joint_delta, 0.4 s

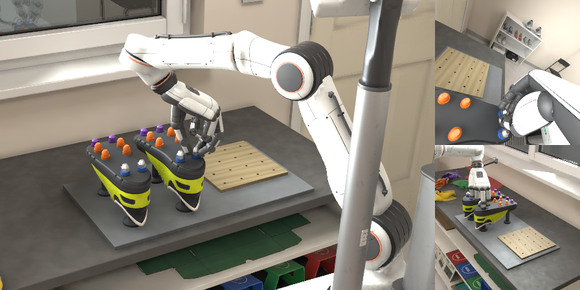R joints -29 27 76 -73 129 88, 578 163 183, 1 0 -100, -26 -97 0, 9, tips 21 51 176, 35 80 178, 8 84 177, -14 59 80, -31 60 73. Torso joints 395. Base. Camera -890 861 981, 80 -41 -44, -44 -89 4

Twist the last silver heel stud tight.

R480402638552271441517t500491500i500511500m500508501r500499505l500498505 B500500500
